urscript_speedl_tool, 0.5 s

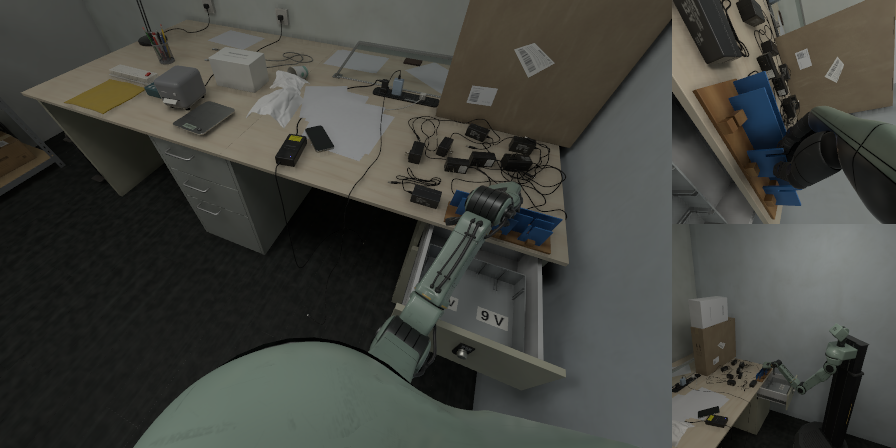R 475 612 500, 60 80 -6, 29 -15 94, 0, tips 20 46 148, 30 65 149, 8 64 150, -13 48 76. Base. Head -18 52. Camera 858, 0 79 62, 100 0 0

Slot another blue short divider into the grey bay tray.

speedl(in_tool([-0.033, -0.026, -0.050, 0.12, 0.00, -0.02]), a=5)
rq_move(255)
set_thumb([0.000, 0.000, 0.000])
set_index([0.000, -0.002, 0.001])
set_middle([-0.001, -0.002, 0.000])
set_ring([0.000, 0.002, -0.011])
set_base([0.000, 0.000, 0.000])
set_head([0.00, 0.00])
